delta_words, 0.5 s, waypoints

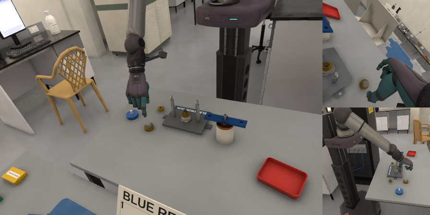R -131 469 640, 0 100 0, -6 0 -100, 48, tips 16 3 123, 15 88 122, 6 44 74, -10 40 66, -21 39 60. Base. Camera 578, -9 60 80, 99 15 0

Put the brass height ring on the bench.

R right 92 up 37 away 10 ccw 2 close 24t500515486i501488485m500500500r500500500l501500499 B500500500
